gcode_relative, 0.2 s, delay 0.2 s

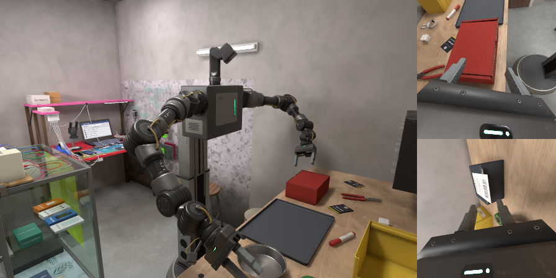R 613 -631 109, 89 3 -45, -45 -7 -89, 45. L 487 273 128, 16 -78 -60, -94 8 -34, 88. Base. Camera 824 -1093 571, -58 78 -23, 80 60 0

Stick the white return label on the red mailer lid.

T1 G91 G1 X0.4 Y-1.2 Z0.3 A0.1 B0.2 C-0.1 S44.7
